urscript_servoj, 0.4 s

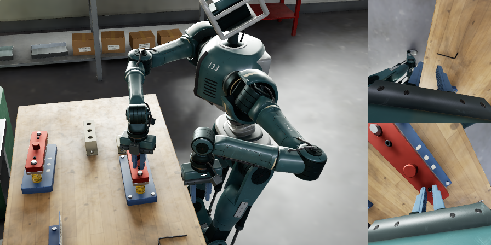R joints 92 -18 -97 60 -85 85 -160, 422 171 120, 1 -1 -100, -85 52 -1, 15. L joints 123 100 -113 124 -89 101 -71, 296 429 168, 0 -1 -100, 99 -11 0, 32. Torso joints 452. Base. Camera 703 1416 1154, -28 -78 -56, -95 32 2
servoj([1.6061, -0.3139, -1.6888, 1.0538, -1.4865, 1.4868, -2.7982]) # right
rq_move(221) # right
servoj([2.1398, 1.7533, -1.9715, 2.1703, -1.5525, 1.7596, -1.2369]) # left
rq_move(182) # left
set_torso([0.452])
set_base([0.000, 0.000, 0.0000])

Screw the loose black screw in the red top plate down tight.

servoj([1.6059, -0.3139, -1.6885, 1.0538, -1.4861, 1.4866, -2.7931]) # right
rq_move(255) # right
